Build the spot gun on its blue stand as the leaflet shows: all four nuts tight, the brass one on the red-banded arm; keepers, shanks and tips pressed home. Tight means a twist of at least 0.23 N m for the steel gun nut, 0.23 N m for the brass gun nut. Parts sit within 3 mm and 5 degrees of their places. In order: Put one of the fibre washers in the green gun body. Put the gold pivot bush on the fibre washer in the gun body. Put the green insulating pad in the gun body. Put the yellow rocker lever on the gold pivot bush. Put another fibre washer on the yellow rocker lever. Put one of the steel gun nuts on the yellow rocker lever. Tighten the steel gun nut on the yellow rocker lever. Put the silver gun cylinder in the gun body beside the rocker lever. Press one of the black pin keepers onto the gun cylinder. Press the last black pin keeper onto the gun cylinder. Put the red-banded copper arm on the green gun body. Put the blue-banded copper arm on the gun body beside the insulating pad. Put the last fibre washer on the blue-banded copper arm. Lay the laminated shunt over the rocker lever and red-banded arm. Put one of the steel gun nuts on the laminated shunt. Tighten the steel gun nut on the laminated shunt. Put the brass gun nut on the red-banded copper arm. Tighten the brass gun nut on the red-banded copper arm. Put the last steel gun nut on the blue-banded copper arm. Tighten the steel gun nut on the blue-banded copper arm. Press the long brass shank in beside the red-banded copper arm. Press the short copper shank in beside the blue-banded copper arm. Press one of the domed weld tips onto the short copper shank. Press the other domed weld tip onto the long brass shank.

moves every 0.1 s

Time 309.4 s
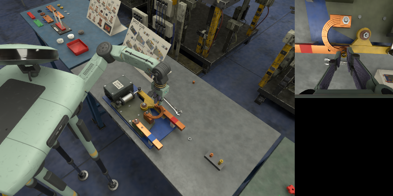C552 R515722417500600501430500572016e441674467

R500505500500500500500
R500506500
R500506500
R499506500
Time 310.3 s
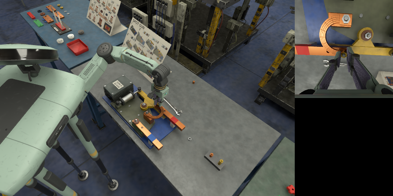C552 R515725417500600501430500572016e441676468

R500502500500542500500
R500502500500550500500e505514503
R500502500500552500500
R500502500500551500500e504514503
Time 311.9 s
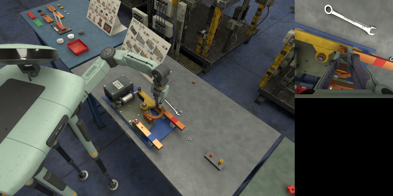C552 R515726417500600499581500442016e444685469

R500501500500552500500e499498500
R500501500500551500500e498496500
R500501500500551500500
R500501500500551500500e503510501
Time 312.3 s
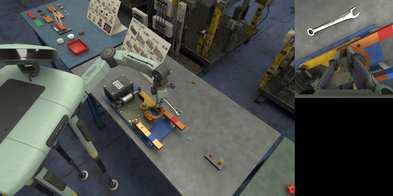C552 R515726417500600500518500402016e444686469

R500501500500547500500
R500501500500530500500
hold
hold
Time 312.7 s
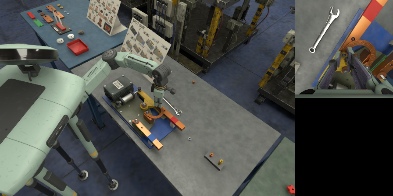C552 R515726417499600500472500404016e445689469

R500501500500500500500
hold
R500501500500499500514
R500501500500499500508
R500500500
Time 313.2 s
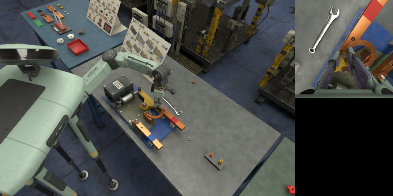C552 R515726417499600500472500404024e445689469

R500499500500499500500
R500499500500495500500
R500499500500475500500e497492500
R500499500500454500500
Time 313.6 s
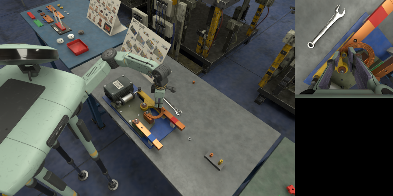C552 R515725417499600500498500400024e445687469

R500500500500445500500e494486500
R501500500500442500500
R500500501500442500500e494486499
R500500501500441500500e493484498
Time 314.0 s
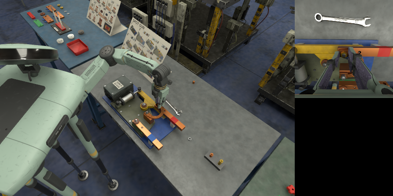C552 R515726417500600500575500433024e443682469

R500500500500441500500e492482498
R500499500500442500500
R499500500500442500500e496494500
R499500500500442500500
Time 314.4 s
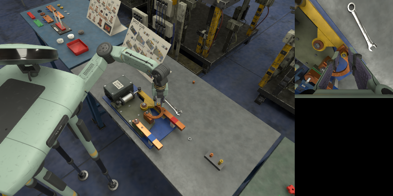C552 R515726417500600500599500514024e441676468

R500500500500442500500e500503501
R500500500500441500500
R500501500500442500500e500500500
R500499500500441500500e500501501
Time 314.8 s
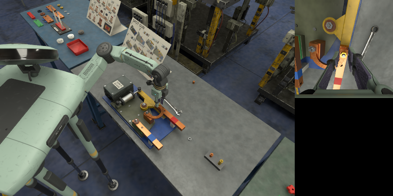C552 R515726417501600500562499579024e440676468

R499500499500442500500
R500500500500442500500e501501500
R500500500500442500500
R500500500500442500500e501502500
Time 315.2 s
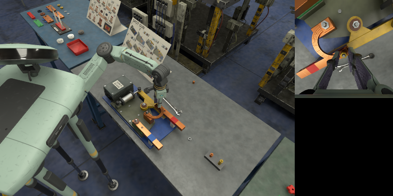C552 R515725417500600501469499595024e441676468

R500500499500442500500
R501500499500443500500e501501499
R501500499500441500500e501501500
R500500499500442500500
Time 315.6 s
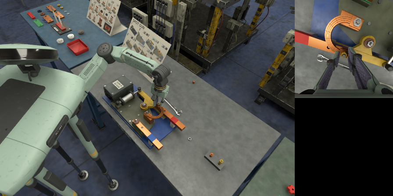C552 R515725416500600501407499537024e441676467

R500500500500442500500e501501500
R500500500500447500500
R501501500500467500500
R500500500500487500500
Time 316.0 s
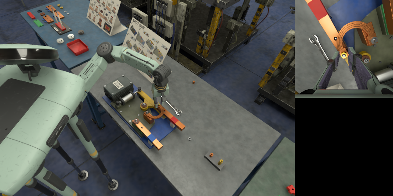C552 R515726416499600501403499476024e441675467

hold
hold
R500500500500500500483
hold
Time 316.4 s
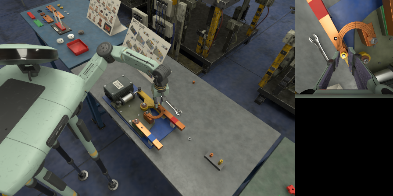C552 R515725416499600500403499476021e441675467

R500500500500501500500
R500500500500505500500
R500500500500523500500
R499500500500542500500
